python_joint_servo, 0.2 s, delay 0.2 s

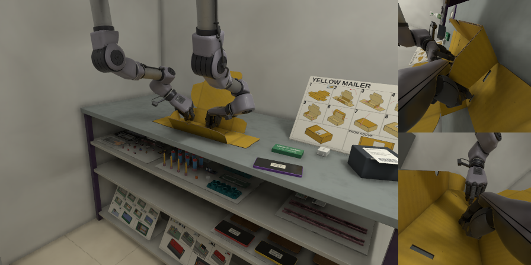R joints 10 -6 61 56 -72 -107, 406 -28 14, 9 36 -93, 3 93 37, 0, tips 15 50 119, 21 54 126, 5 52 125, -11 51 122, -29 52 110. L joints -7 -8 86 37 -56 -122, 415 107 25, 56 1 -83, 3 100 3, 0, tips 9 -42 122, 19 -35 119, 5 -53 126, -12 -43 55, -28 -40 50. Torso joints 647. Base. Camera -562 -643 406, 77 54 -34, 58 -81 3
right.servo_j([0.181, -0.108, 1.056, 0.973, -1.265, -1.865])
right.gripper.move(0.000)
right.move_thumb(0.015, 0.050, 0.119)
right.move_index(0.021, 0.054, 0.126)
right.move_middle(0.005, 0.052, 0.125)
right.move_ring(-0.011, 0.051, 0.122)
right.move_little(-0.029, 0.052, 0.110)
left.servo_j([-0.124, -0.145, 1.508, 0.645, -0.981, -2.122])
left.gripper.move(0.000)
left.move_thumb(0.009, -0.042, 0.122)
left.move_index(0.019, -0.035, 0.119)
left.move_middle(0.005, -0.053, 0.126)
left.move_ring(-0.012, -0.043, 0.055)
left.move_little(-0.028, -0.040, 0.050)
torso.move(0.647)
base.move(0.000, 0.000, 0.000)

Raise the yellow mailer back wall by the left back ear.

right.servo_j([0.180, -0.111, 1.016, 0.954, -1.239, -1.885])
right.move_thumb(0.020, 0.079, 0.100)
right.move_index(0.019, 0.028, 0.114)
right.move_middle(0.005, 0.039, 0.119)
right.move_ring(-0.012, 0.051, 0.122)
left.servo_j([-0.104, -0.135, 1.465, 0.649, -0.990, -2.096])
left.move_thumb(0.011, -0.048, 0.119)
left.move_index(0.019, -0.034, 0.118)
left.move_middle(0.005, -0.049, 0.125)
left.move_little(-0.027, -0.040, 0.051)
torso.move(0.644)
